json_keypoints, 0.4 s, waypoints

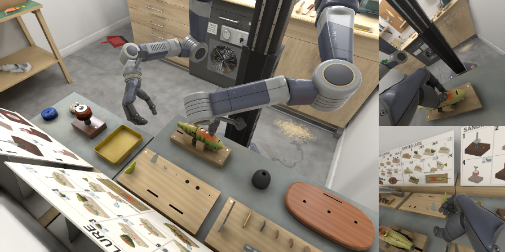R 482 -181 986, 0 74 -67, 100 0 0, 38, tips 15 20 124, 21 73 125, 4 73 125, -13 74 121, -28 76 110. L 413 39 980, -2 0 -100, 98 17 -2, 0, tips 15 -39 124, 17 -51 126, 7 -45 65, -10 -42 57, -21 -41 52. Base. Camera 878 237 1569, -56 -35 -75, -55 84 2
{"right": {"points": [481.7, -269.9, 1066.0, 452.8, -180.5, 986.0, 511.0, -180.6, 986.0], "thumb": [14.8, 20.1, 124.2], "index": [21.3, 73.0, 125.5], "middle": [4.1, 73.4, 125.2], "ring": [-12.6, 73.7, 121.5], "little": [-28.0, 75.8, 109.7]}, "left": {"points": [415.0, 39.5, 1100.3, 422.8, 40.7, 980.2, 403.1, 37.2, 980.5], "thumb": [15.3, -39.4, 124.1], "index": [17.1, -51.0, 125.5], "middle": [6.5, -44.7, 64.5], "ring": [-10.1, -42.0, 57.3], "little": [-21.5, -41.1, 52.0]}, "base": [0.0, 0.0, 0.000]}

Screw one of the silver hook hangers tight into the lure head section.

{"right": {"points": [481.5, -270.3, 1066.1, 452.5, -180.8, 986.0, 510.9, -180.9, 986.0], "thumb": [14.8, 19.6, 124.2], "middle": [3.8, 73.4, 125.3], "ring": [-12.4, 72.9, 121.4], "little": [-27.9, 75.9, 109.7]}, "left": {"points": [415.4, 39.2, 1101.8, 423.0, 41.1, 981.6, 403.6, 36.3, 982.0], "thumb": [15.4, -38.2, 124.1], "index": [17.1, -51.8, 125.4], "middle": [6.5, -45.1, 64.4], "ring": [-10.1, -41.9, 56.9], "little": [-21.4, -40.9, 51.7]}, "base": [-0.2, -0.2, 0.000]}
